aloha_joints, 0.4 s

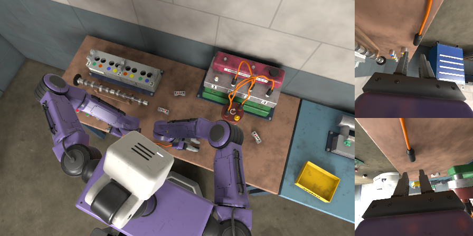R joints 90 -20 46 84 60 112 -37, 347 -24 72, 14 -69 -71, 98 20 0, 29. L joints 97 59 28 130 14 112 -35, 259 403 71, -9 70 -71, -99 -12 0, 29. Torso joints 830. Base. Camera 102 -110 1206, 28 19 -94, 43 -90 -5
[1.700, 1.029, 0.486, 2.262, 0.252, 1.959, -0.618, 0.31, 1.576, -0.348, 0.811, 1.460, 1.041, 1.952, -0.650, 0.31, 0.830, 0.000, 0.000, 0.000]

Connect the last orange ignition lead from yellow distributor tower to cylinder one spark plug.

[1.579, 1.001, 0.501, 2.171, 0.223, 1.871, -0.575, 0.31, 1.425, -0.332, 0.812, 1.360, 0.877, 2.001, -0.692, 0.31, 0.830, 0.000, 0.000, 0.000]
